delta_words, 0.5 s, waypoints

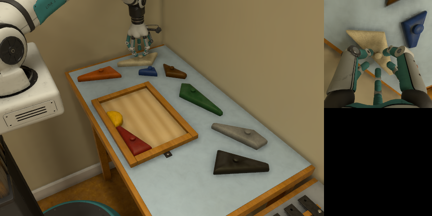R -120 698 1264, 0 100 0, -91 0 -41, 48, tips 0 -32 147, 31 -10 147, 19 26 147, -19 26 147, -30 -10 147. Base. Camera 763, -1 65 76, 100 2 0

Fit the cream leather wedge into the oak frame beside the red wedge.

R right 1 down 25 near 1 tipaway 0 close 20t500510500i491503500m493491500r506492500l509503500 B500500500
